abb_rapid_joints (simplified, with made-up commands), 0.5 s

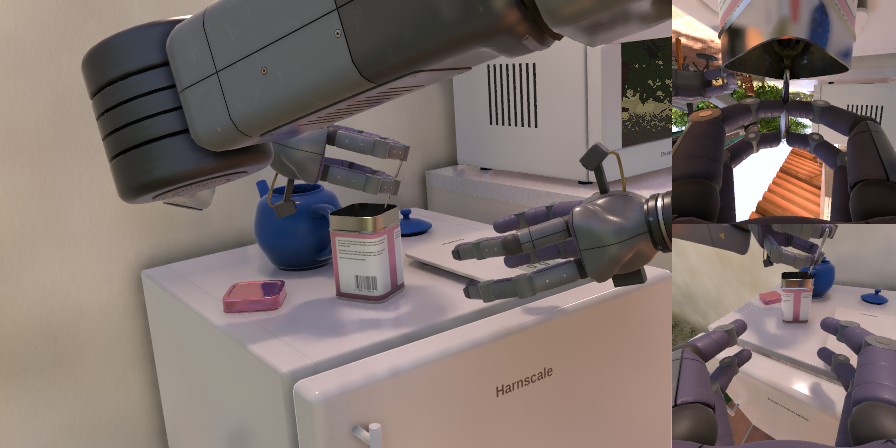R joints 76 57 -131 131 -45 -61 -154, 523 -14 926, 87 42 -26, 44 -90 0, 92, tips 22 -56 176, 22 56 176, -22 56 176, -22 -56 176. L joints 72 29 -86 52 -27 82 -12, 688 -13 1011, -32 -89 -32, 94 -34 0, 0, tips 22 10 155, 22 -9 155, -22 -12 156, -22 12 156. Torso joints 632. Camera -113 542 1178, 85 -47 -23, -51 -86 -9
T_ROB_R: MoveAbsJ [76.2,56.6,-130.8,131.1,-44.7,-60.6,-153.5], v10, fine, tool0;
T_ROB_R: g_MoveTo 92.4;
T_ROB_R: Set_thumb [22.1,-55.8,175.7];
T_ROB_R: Set_index [22.1,55.8,176.1];
T_ROB_R: Set_middle [-22.1,56.3,176.0];
T_ROB_R: Set_ring [-22.1,-56.3,175.9];
T_ROB_L: MoveAbsJ [71.6,29.5,-86.3,51.8,-26.8,82.4,-12.5], v10, fine, tool0;
T_ROB_L: g_MoveTo 0.1;
T_ROB_L: Set_thumb [22.4,10.4,155.1];
T_ROB_L: Set_index [22.1,-8.9,155.4];
T_ROB_L: Set_middle [-22.1,-12.1,156.0];
T_ROB_L: Set_ring [-22.1,12.4,156.0];
Set_torso [631.9];

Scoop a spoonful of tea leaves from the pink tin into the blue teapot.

T_ROB_R: MoveAbsJ [76.2,56.7,-130.8,131.1,-44.8,-60.5,-153.4], v10, fine, tool0;
T_ROB_R: g_MoveTo 92.1;
T_ROB_R: Set_thumb [22.1,-55.6,175.8];
T_ROB_R: Set_index [22.1,55.3,176.1];
T_ROB_R: Set_middle [-22.1,56.6,176.2];
T_ROB_R: Set_ring [-22.1,-55.9,175.9];
T_ROB_L: MoveAbsJ [81.8,31.1,-95.7,58.2,-39.8,76.0,-4.1], v100, fine, tool0;
T_ROB_L: g_MoveTo 0.0;
T_ROB_L: Set_thumb [22.4,9.3,154.6];
T_ROB_L: Set_index [22.1,-6.7,154.3];
T_ROB_L: Set_middle [-22.1,-3.0,150.3];
T_ROB_L: Set_ring [-22.1,1.4,148.3];
